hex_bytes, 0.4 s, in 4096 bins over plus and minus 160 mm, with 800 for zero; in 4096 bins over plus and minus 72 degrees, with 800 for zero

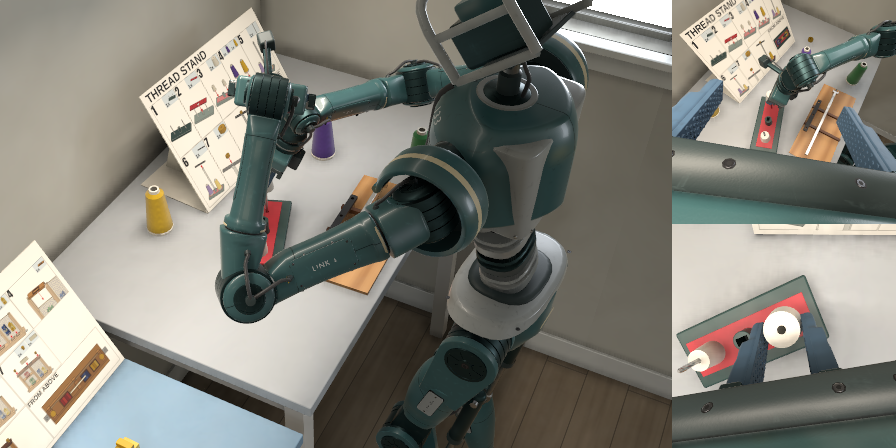R -136 1285 1485, -36 92 13, 28 -3 96, 32. L -99 918 1280, -3 57 82, 99 14 -6, 110. Base. Camera 1404, 1 69 72, 100 -1 0

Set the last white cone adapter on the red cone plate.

7437F39B0800800800FFF800800800800800800000800800800
